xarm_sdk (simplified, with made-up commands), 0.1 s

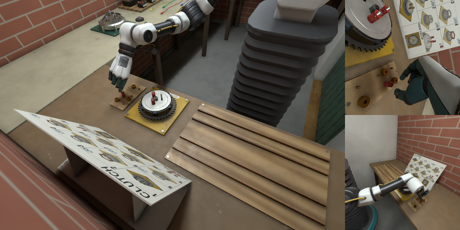R 539 -532 61, 21 -37 -91, 87 49 0, 12, tips 15 27 124, 15 66 125, 6 43 74, -10 40 66, -21 39 59. Base. Camera 917 -10 558, -53 -37 -76, -51 86 -6
arm.set_servo_cartesian([539.1, -531.8, 60.6, 179.9, 25.1, 119.4])
arm.set_gripper_position(108)
arm.move_thumb(15.0, 27.2, 124.4)
arm.move_index(15.3, 65.8, 125.1)
arm.move_middle(5.9, 43.2, 74.3)
arm.move_ring(-9.6, 40.3, 66.2)
arm.move_little(-20.8, 39.5, 59.4)
base.move(0.0, 0.0, 0.0)

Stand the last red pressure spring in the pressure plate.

arm.set_servo_cartesian([538.2, -531.6, 55.6, 180.0, 25.1, 119.4])
arm.set_gripper_position(107)
arm.move_thumb(15.1, 27.3, 123.7)
arm.move_index(14.7, 65.1, 124.8)
arm.move_middle(5.8, 43.2, 74.4)
arm.move_little(-20.6, 39.5, 59.5)
base.move(0.0, 0.1, 0.0)
